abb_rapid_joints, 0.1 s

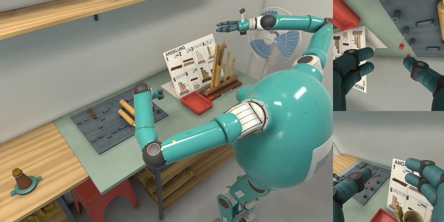R joints 74 97 -45 131 65 -23 147, 488 -168 435, 77 61 -20, 59 -79 -16, 46, tips 0 -32 145, 12 31 147, -12 31 147. L joints 36 75 -17 108 96 -59 -90, 507 275 193, 46 -55 -70, 57 78 -25, 41, tips 0 30 145, 12 -28 147, -12 -28 147. Torso joints 482. Base. Camera -299 833 961, 59 -47 -66, -64 -77 -2
T_ROB_R: MoveAbsJ [74.2,97.4,-45.5,131.1,64.6,-23.3,146.9], vmax, fine, tool0;
T_ROB_R: g_MoveTo 45.9;
T_ROB_R: Set_thumb [0.0,-31.9,145.1];
T_ROB_R: Set_index [11.5,31.2,146.8];
T_ROB_R: Set_middle [-11.5,31.1,146.5];
T_ROB_L: MoveAbsJ [35.8,75.3,-17.3,107.6,96.4,-58.6,-90.1], vmax, fine, tool0;
T_ROB_L: g_MoveTo 40.8;
T_ROB_L: Set_thumb [0.0,29.5,145.4];
T_ROB_L: Set_index [11.5,-28.4,146.5];
T_ROB_L: Set_middle [-11.5,-28.3,146.6];
Set_torso [481.8];
Set_base [0.0,0.0,0.0];

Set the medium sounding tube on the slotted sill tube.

T_ROB_R: MoveAbsJ [69.6,95.1,-43.5,132.1,56.5,-15.8,147.6], vmax, fine, tool0;
T_ROB_R: g_MoveTo 46.2;
T_ROB_R: Set_thumb [0.0,-32.1,145.2];
T_ROB_R: Set_index [11.5,31.4,146.8];
T_ROB_R: Set_middle [-11.5,31.3,146.5];
T_ROB_L: MoveAbsJ [44.8,72.9,-24.9,102.4,90.9,-65.4,-82.7], vmax, fine, tool0;
T_ROB_L: g_MoveTo 41.0;
T_ROB_L: Set_thumb [0.0,29.8,145.5];
T_ROB_L: Set_index [11.5,-28.7,146.3];
T_ROB_L: Set_middle [-11.5,-28.7,147.0];
Set_base [0.1,0.1,0.0];
